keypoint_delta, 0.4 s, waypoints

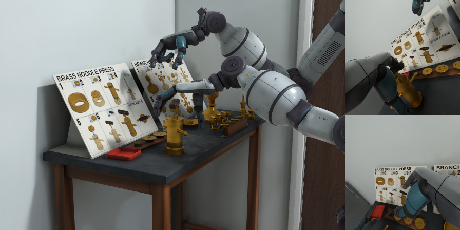R -31 200 1745, -33 73 -60, -88 0 48, 46, tips 22 13 153, 21 103 155, 9 54 93. L 10 360 1566, -40 92 1, 91 40 -5, 119, tips 21 31 141, 30 -121 155, 6 -120 154. Camera 480, 0 22 98, 100 0 0

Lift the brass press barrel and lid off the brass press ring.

R500501500503500499495500503t500500500i500500500m500499500 L461506494577480500556556502t500504498i500511500m500509500
